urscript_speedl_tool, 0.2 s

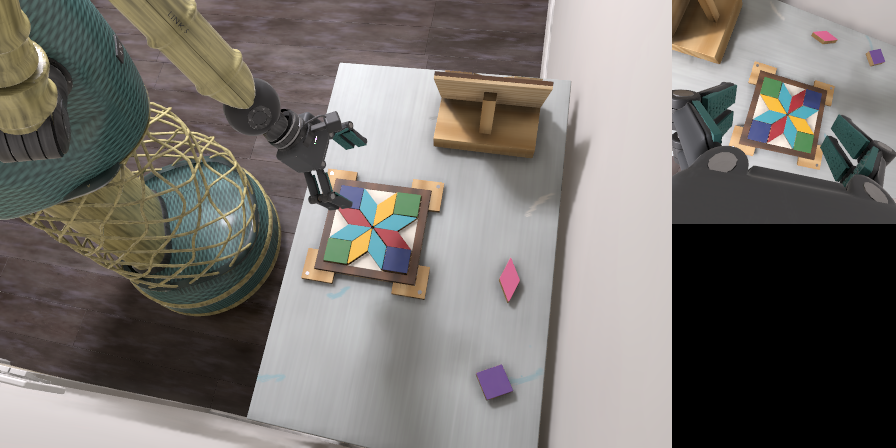R -127 890 463, 53 84 -12, -23 0 -97, 112. Camera 1077, -15 91 38, 99 17 0

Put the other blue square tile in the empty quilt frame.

halt
